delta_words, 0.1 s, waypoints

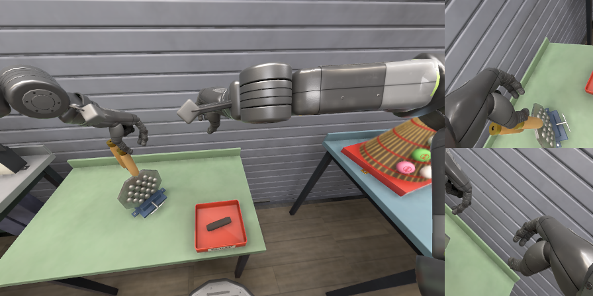R -40 222 351, -22 91 34, -41 -41 82, 30, tips 15 24 125, 24 69 125, 6 69 125, -10 40 66, -22 39 59. L -257 298 345, -1 100 0, -44 0 -90, 28, tips 16 -26 124, 23 -68 125, 6 -68 125, -10 -41 66, -21 -39 59. Base. Camera 626, 0 66 75, 100 0 0

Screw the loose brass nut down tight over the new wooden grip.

R right 0 open 1t500499500i500500500m500500500r500500500l500500500 L left 13 near 16 tipaway 0 close 1t500500500i500500500m500500500r500499500l500501501 B500500500
